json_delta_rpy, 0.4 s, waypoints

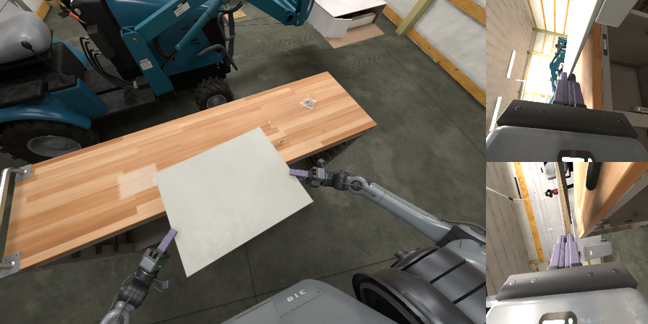R 363 -320 1060, 54 84 -1, -2 0 -100, 4. L 320 218 1062, 65 -76 -2, -2 1 -100, 4. Base. Camera 215 -23 1733, 38 -16 -91, -38 -93 0

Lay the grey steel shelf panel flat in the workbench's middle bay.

{"right": {"position": {"x": 2.7, "y": 1.3, "z": 2.8}, "rotation": {"roll": 0.2, "pitch": -1.4, "yaw": 0.0}, "grip": 0.00}, "left": {"position": {"x": 2.7, "y": 1.3, "z": 1.8}, "rotation": {"roll": -0.1, "pitch": -0.4, "yaw": 0.1}, "grip": 0.00}, "base": {"forward": -7.9, "left": -8.0, "turn_left": 0.0}}
